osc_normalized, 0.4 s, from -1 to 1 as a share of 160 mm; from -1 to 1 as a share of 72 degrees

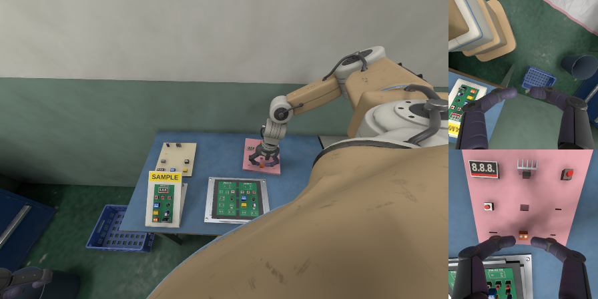R 258 -431 29, 0 0 -100, -75 -66 0, 22, tips 0 -20 130, 0 19 130. L 320 287 200, 0 0 -100, 31 95 0, 19, tips 0 18 130, 0 -17 130. Base. Head -40 53. Camera 73 -49 659, 46 -39 -80, -64 -77 0

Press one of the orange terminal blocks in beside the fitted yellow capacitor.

[0.000, -0.003, -0.075, 0.001, 0.003, 0.000, 0.64, 0.000, 0.000, 0.000, 0.000, 0.000, 0.000, 0.000, 0.000, 0.000, 0.000, 0.000, 0.000, 0.69, 0.000, 0.000, 0.000, 0.000, 0.000, 0.000, 0.000, 0.000, 0.000, 0.000, 0.000]
